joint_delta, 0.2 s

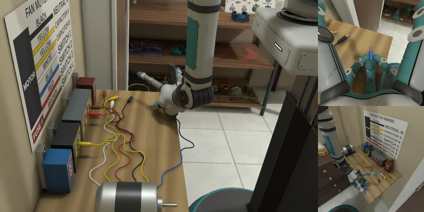R joints -28 62 122 94 -55 149, 436 -31 25, 30 -77 -57, -72 21 -67, 86, tips 0 -119 127, 112 -36 129, 8 11 146, 12 -17 93, -12 -3 145. Torso joints 863. Base. Camera 492 847 556, -4 -85 -53, -100 1 7

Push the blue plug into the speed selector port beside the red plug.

R486467520524499483497t500500500i500500500m496497497r500500500l505503497 B500500500
